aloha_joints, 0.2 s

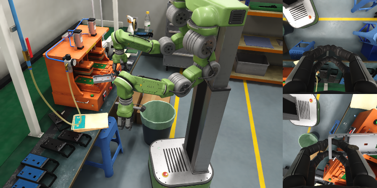R joints -6 -39 96 55 59 -147 58, 432 -165 204, 0 -1 -100, 99 12 0, 1, tips 18 -8 145, 18 9 146, -18 9 146, -18 -8 145. L joints 23 -27 88 56 69 -158 -64, 431 343 216, 0 0 -100, 34 94 0, 0, tips 18 8 146, 18 -5 146, -18 -6 146, -18 7 146. Torso joints 728. Base. Camera 475 1178 1010, -11 -80 -58, -99 12 2
[0.395, -0.469, 1.528, 0.980, 1.205, -2.762, -1.111, 0.00, 0.018, 0.008, 0.146, 0.018, -0.005, 0.146, -0.018, -0.006, 0.146, -0.018, 0.007, 0.146, -0.100, -0.675, 1.683, 0.953, 1.027, -2.571, 1.015, 0.01, 0.018, -0.008, 0.145, 0.018, 0.009, 0.146, -0.018, 0.009, 0.146, -0.018, -0.008, 0.145, 0.728, 0.000, 0.000, 0.000]

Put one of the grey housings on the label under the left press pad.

[0.395, -0.470, 1.529, 0.980, 1.206, -2.762, -1.111, 0.00, 0.018, 0.006, 0.144, 0.018, -0.001, 0.145, -0.018, -0.004, 0.145, -0.018, 0.003, 0.144, -0.170, -0.657, 1.684, 0.911, 1.009, -2.526, 1.364, 0.00, 0.018, 0.014, 0.132, 0.018, -0.024, 0.125, -0.018, -0.024, 0.124, -0.018, 0.024, 0.124, 0.728, 0.000, 0.000, 0.000]
